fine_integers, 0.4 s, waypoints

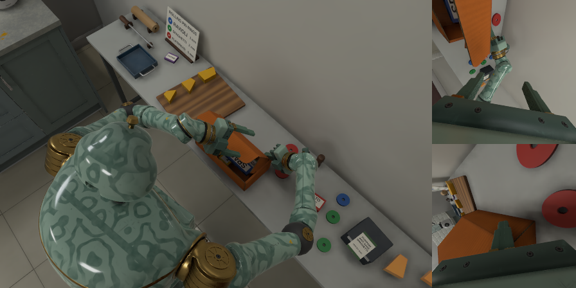R 563 -127 68, 10 71 -70, -10 -69 -72, 0. L 431 -81 316, 54 -68 -51, 61 -10 79, 83. Base. Camera -5 -308 1227, 37 29 -88, 60 -80 -1
56285,-12658,6769,-23369,1700,-688,0,43075,-8105,31568,17956,10962,1454,8281,0,0,0

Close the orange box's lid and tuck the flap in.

56331,-12627,6797,-23376,1799,-727,13,44998,-8655,32168,18148,11427,873,8281,0,9,1
